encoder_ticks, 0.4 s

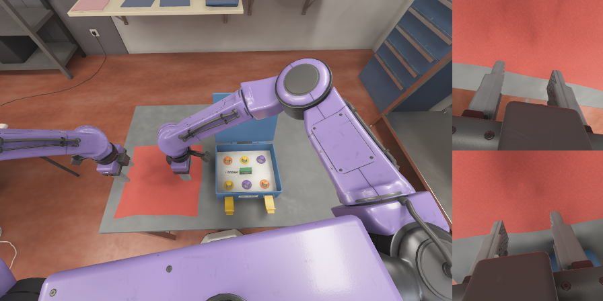R joints 102 -4 59 90 -56 -69 23, 404 84 66, -1 0 -100, 99 -15 -1, 52. L joints 134 40 12 114 -57 -45 -46, 437 305 66, 0 0 -100, -99 15 0, 52. Torso joints 837. Base. Head -10 60. Camera 116 -11 676, 49 -9 -87, -17 -98 0
3214,2008,2718,3067,1415,1258,2311,52,3569,2504,2186,3348,1405,1534,1519,52,837,0,0,2048,1935,2730

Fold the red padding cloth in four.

3160,1978,2674,3025,1370,1309,2297,52,3473,2476,2192,3306,1351,1610,1527,52,837,0,0,2048,1935,2730
